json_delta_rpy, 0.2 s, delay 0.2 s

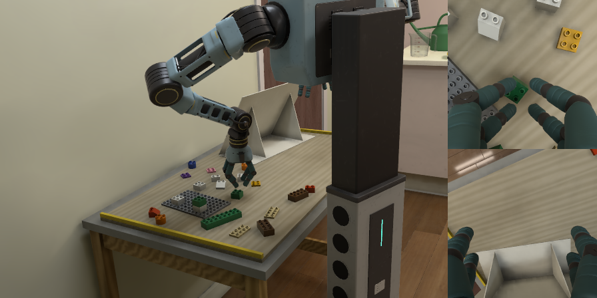R 352 -298 1048, 0 0 -100, 0 100 0, 112, tips 19 -66 131, 19 66 131, -19 66 131, -19 -66 131. L 300 126 829, 14 -7 -99, -44 -90 0, 15, tips 18 16 131, 19 -15 131, -19 -15 131, -19 15 131. Base. Camera -916 1060 1465, 77 -55 -32, -60 -79 -7

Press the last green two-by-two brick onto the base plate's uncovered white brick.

{"left": {"position": {"x": -2.6, "y": 0.1, "z": 0.8}, "rotation": {"roll": 0.5, "pitch": 1.1, "yaw": 7.4}, "grip": 0.14}}
